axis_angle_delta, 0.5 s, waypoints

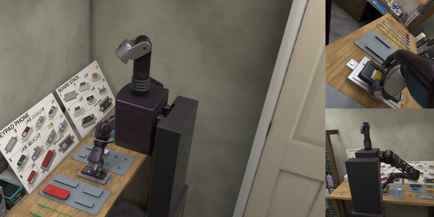R 260 -83 888, -9 1 -100, 0 100 1, 11, tips 14 22 91, 15 55 92, 6 37 58, -8 34 52, -18 34 47. Base. Camera -373 1086 2077, 25 -81 -53, -93 -34 9

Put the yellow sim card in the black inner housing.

position: -0.1 0.8 -0.4; rotation: 0.11 0.95 0.30 0.7; gripper: 0.9; thumb: 0.0 0.1 -0.1; index: 0.0 -0.2 0.0; middle: 0.0 0.0 0.1; ring: 0.0 0.0 0.0; little: 0.0 -0.1 0.1
base: 0.0 0.0 0.0
